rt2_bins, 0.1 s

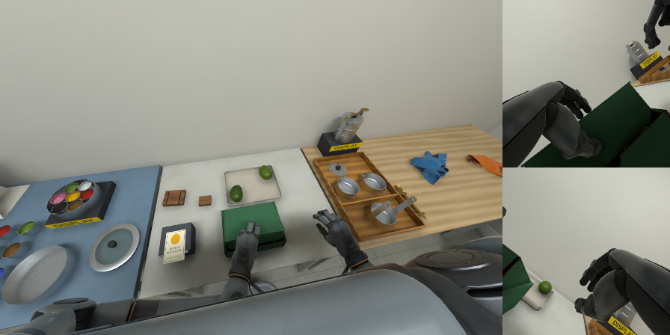R 311 -296 176, 76 12 -64, 63 12 77, 22, tips 17 28 123, 25 67 124, 6 66 124, -13 40 67. L 314 -58 141, 59 -26 -76, -73 23 -64, 47, tips 16 -15 124, 26 -78 125, 6 -78 125, -13 -40 67. Base. Camera 124 -13 771, 62 -11 -77, -17 -98 0

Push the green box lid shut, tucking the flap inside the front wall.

0 128 128 128 128 128 128 195 128 128 128 128 128 128 128 128 128 128 128 128 127 128 124 129 130 127 134 127 128 127 128 128 128 128 128 128 128 128 128 128 128 128
